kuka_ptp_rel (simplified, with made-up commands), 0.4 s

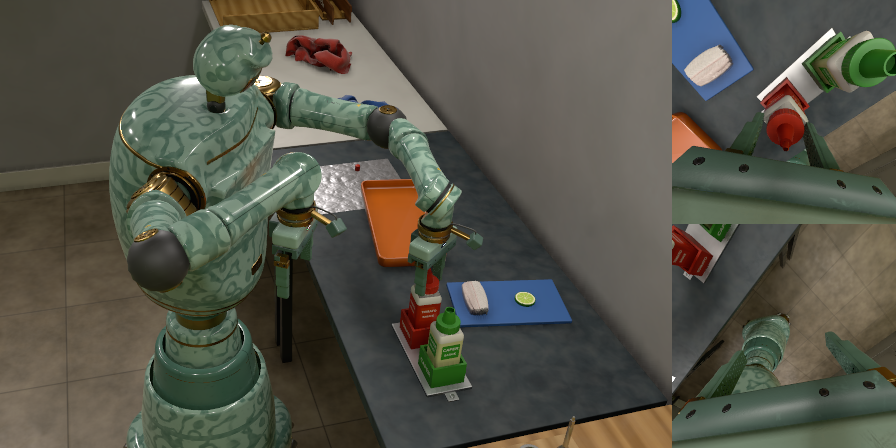R joints 136 60 -104 132 -100 114 -147, 334 -239 1126, 0 0 -100, 0 -100 0, 110. L joints 100 1 -92 61 126 -108 75, 550 -21 998, 1 0 -100, -34 -94 0, 55. Torso joints 321. Base. Camera 739 -1333 2053, -24 78 -57, 95 31 4

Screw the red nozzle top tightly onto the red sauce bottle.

R: PTP_REL {A1 -0.02, A2 -0.08, A3 0.02, A4 -0.02, A5 0.02, A6 -0.02, A7 0.06}
L: PTP_REL {A1 1.73, A2 -0.22, A3 -3.09, A4 -0.08, A5 1.82, A6 2.44, A7 18.03}
L: GRIP(43.3)
